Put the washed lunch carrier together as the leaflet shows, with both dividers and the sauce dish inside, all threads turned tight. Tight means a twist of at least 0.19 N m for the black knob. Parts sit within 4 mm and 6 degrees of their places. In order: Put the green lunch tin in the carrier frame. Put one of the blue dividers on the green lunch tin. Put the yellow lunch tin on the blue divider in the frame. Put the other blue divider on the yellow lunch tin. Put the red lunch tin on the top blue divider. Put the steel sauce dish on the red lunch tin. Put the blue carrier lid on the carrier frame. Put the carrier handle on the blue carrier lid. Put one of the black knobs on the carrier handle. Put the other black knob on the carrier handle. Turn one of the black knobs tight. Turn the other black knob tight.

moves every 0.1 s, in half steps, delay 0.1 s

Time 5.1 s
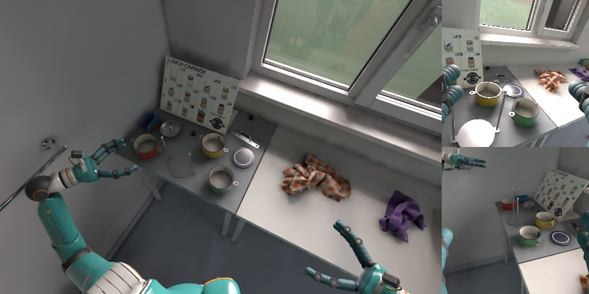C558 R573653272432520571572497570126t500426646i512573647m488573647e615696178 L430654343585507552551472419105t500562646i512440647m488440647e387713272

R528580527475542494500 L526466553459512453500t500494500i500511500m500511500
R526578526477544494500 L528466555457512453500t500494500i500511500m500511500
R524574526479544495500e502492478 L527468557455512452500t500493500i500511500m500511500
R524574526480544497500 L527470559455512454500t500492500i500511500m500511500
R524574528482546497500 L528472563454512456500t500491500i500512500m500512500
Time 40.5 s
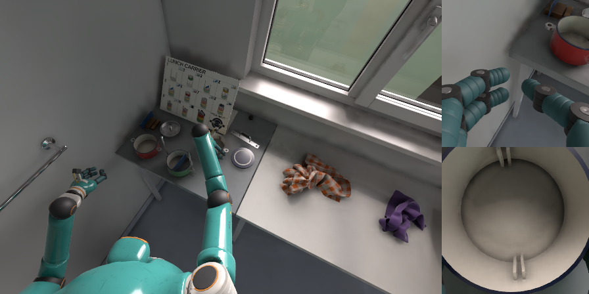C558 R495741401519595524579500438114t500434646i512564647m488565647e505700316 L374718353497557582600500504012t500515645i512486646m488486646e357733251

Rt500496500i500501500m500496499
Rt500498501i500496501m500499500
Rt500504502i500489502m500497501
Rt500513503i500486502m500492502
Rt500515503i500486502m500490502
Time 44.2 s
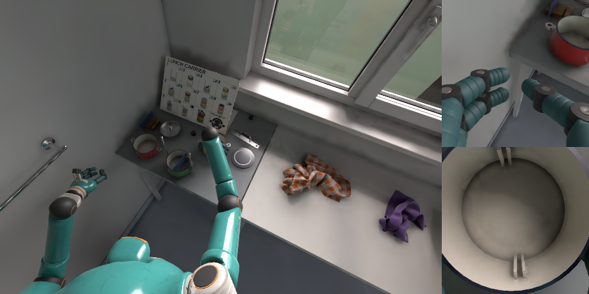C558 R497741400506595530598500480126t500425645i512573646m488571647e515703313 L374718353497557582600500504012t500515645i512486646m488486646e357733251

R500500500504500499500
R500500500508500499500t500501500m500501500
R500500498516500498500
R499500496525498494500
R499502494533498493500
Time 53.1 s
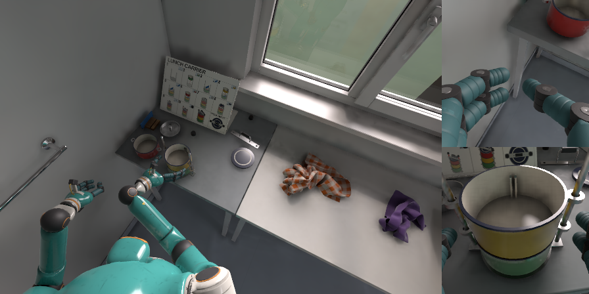C558 R449719365545544577587498450121t500430646i512568647m488568647e473729277 L376718338498565576600500502013t500516645i512486646m488486646e357734247

R492420501490468501500m500501500e501490522
R496428513490466501500e502486530
R503438520490466501500e505484536
R510440525490466503500e507482537
R516448528490466503500e513482539
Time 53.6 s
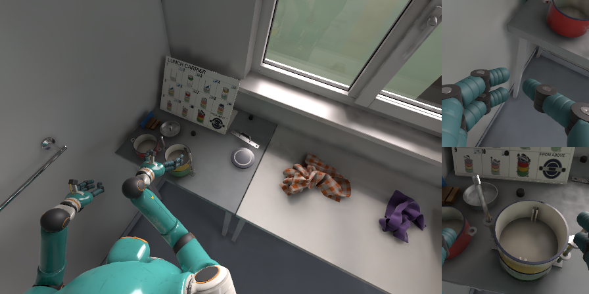C558 R448701368521552583597497477122t500430645i512569646m488569647e474726283 L376718338498565576600500502013t500516645i512486646m488486646e357734247

R524452531492464501500
R533456534494464501500
R542458539496464503500
R552462539496466503500
R558464536498470502500
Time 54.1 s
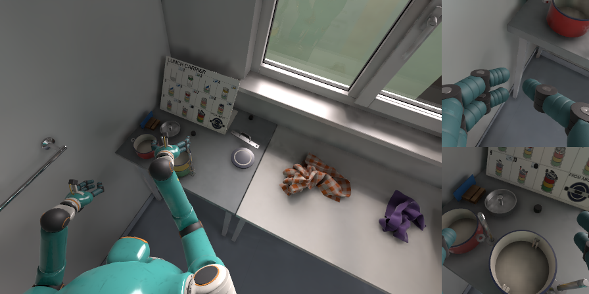C558 R456689377492557581599498511122t500430645i512569646m488569647e480720295 L376718338498565576600500502013t500516645i512486646m488486646e357734247

R550470527500476502500
R535482519500484502500
R517490510
hold
hold
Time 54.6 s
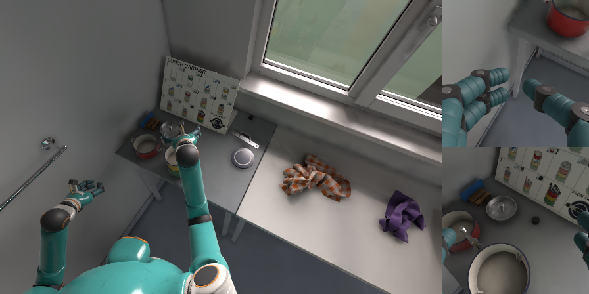C558 R465683382478557579596500527122t500430645i512569646m488569647e487716302 L376718338498565576600500502013t500516645i512486646m488486646e357734247

hold
B501501497
B502503488
B505507474
B507511461
B510514450
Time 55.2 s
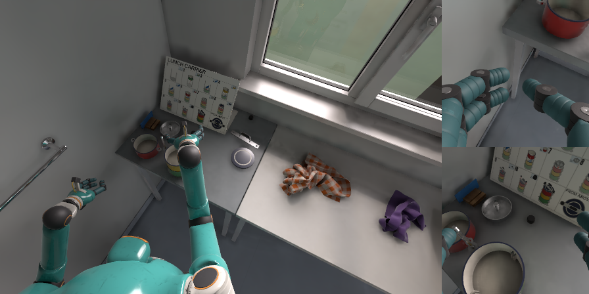C558 R471683382482557580598500522122t500430645i512569646m488569647e489716300 L380718342502565576600500497013t500516645i512486646m488486646e355734254

B512516441
B513517433
B514519428
B515519427
B515519428
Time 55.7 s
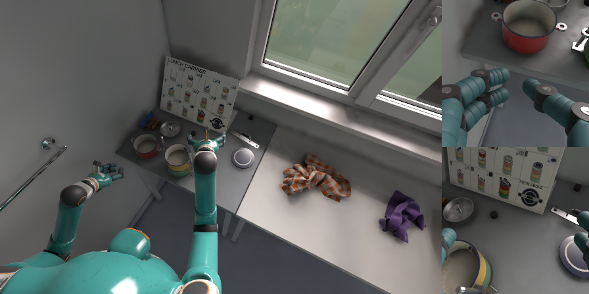C558 R497683376502557582600500497122t500430645i512569646m488569647e494716292 L399718360521565573596500472013t500516645i512486646m488486646e353734282

B514518430
B512517434
B511515442
B509513452
B507510464
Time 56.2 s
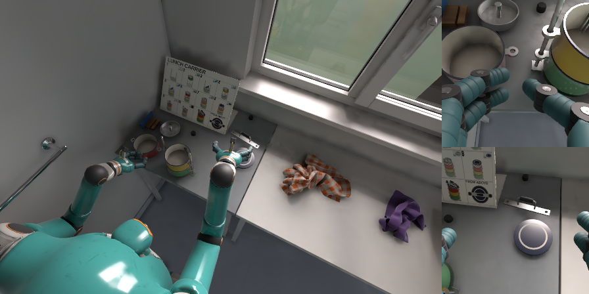C558 R520683364522557579596500473122t500430645i512569646m488569647e497716284 L421718373538565565586500450013t500516645i512486646m488486646e358734307

B505507476
R501500499 B502503489
hold
hold
hold
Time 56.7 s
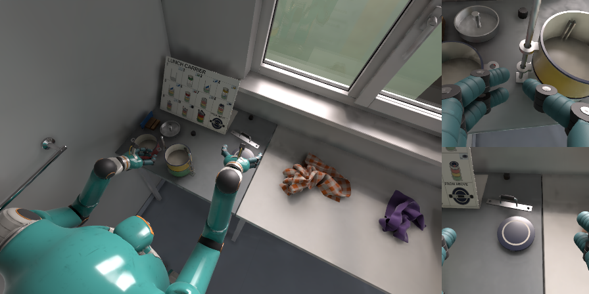C558 R526683361527557577594500467122t500430645i512569646m488569647e498716282 L427718375542565563583500444013t500516645i512486646m488486646e359734311

hold
Rt500498500i500502500m500502500 L495502515
Rt500495500i500505500m500505500 L489502532499498501500
L481504556497494506500
L476506577495492507500
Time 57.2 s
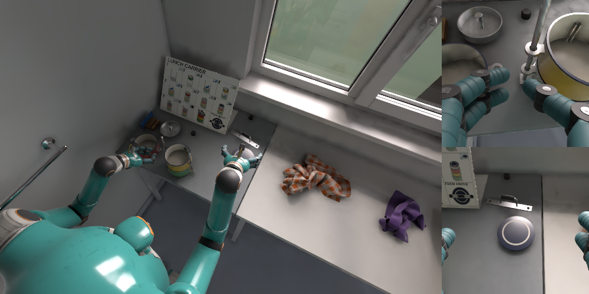C558 R526683361527557577594500467126t500427645i512572646m488573647e498716282 L425718380541566563584501445013t500516645i512486646m488486646e359732315

L472508591494492508500
L471508595494490508500
L471508598495488510500e502466555
L468508598494488511500
L468508598494488511500
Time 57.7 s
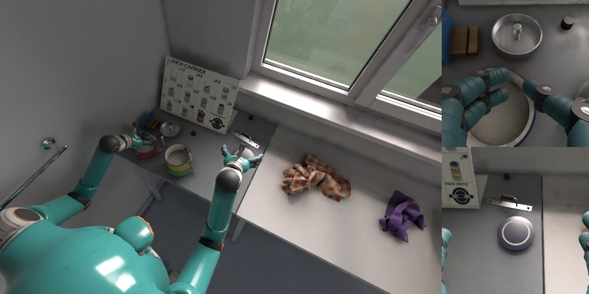C558 R526683361527557577594500467126t500425645i512574646m488574647e498716282 L417721406528573562588505454013t500516645i512486646m488486646e360724329

L468508598495488510500
L468510598495488510500
L469510596495490510500
L470510591495490510500
L474510581497492508500
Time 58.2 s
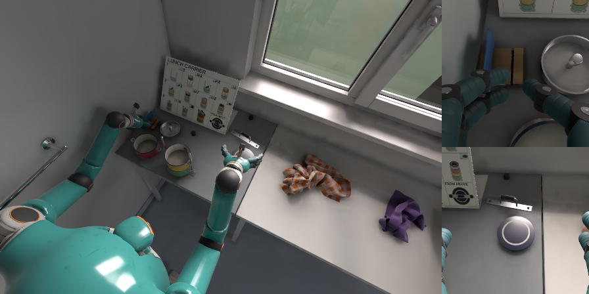C558 R526683361527557577594500467126t500425645i512574646m488574647e498716282 L407723433515578560592511463013t500516645i512486646m488486646e364712343

L481508562500494506500
L489504541500496503500
L494502520
L500500506
L500502500
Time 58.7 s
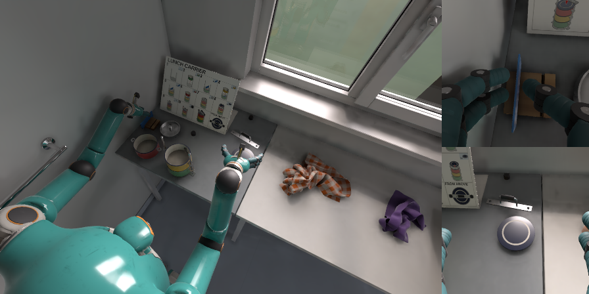C558 R526683361527557577594500467126t500425645i512574646m488574647e498716282 L403724445510580559593514466013t500516645i512486646m488486646e367706348

hold
L500502500
L500512503501498501500
L501524507501496501500
L501536510500494500500
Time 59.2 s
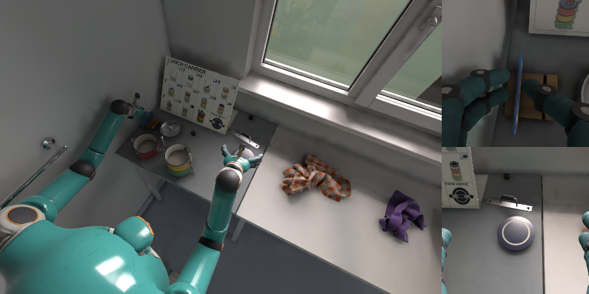C558 R526683361527557577594500467126t500425645i512574646m488574647e498716282 L403727446508579560594515468013t500516645i512486646m488486646e367706347

L501542510500494500500
L500540506500496500500
L500532503
L499528501e494504497
L500524500
